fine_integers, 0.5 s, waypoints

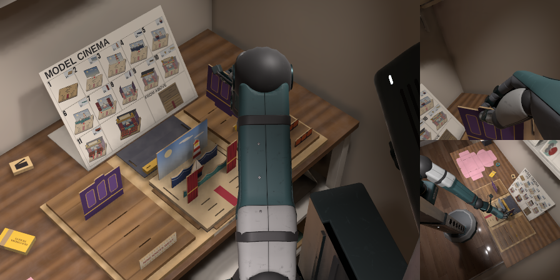R -77 -694 292, 38 -70 -60, -86 -50 5, 0, tips 16 40 124, 21 54 125, 4 54 126. Base. Camera 282 495 1380, -18 -66 -73, -97 26 0
-7713,-69385,29210,21372,-11945,10261,0,1559,4034,12443,2097,5413,12490,404,5369,12576,0,0,0

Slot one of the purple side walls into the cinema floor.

-7520,-69437,29210,21454,-11890,10362,0,1492,4932,12144,2085,4878,12328,426,5027,12432,2745,-74,-512
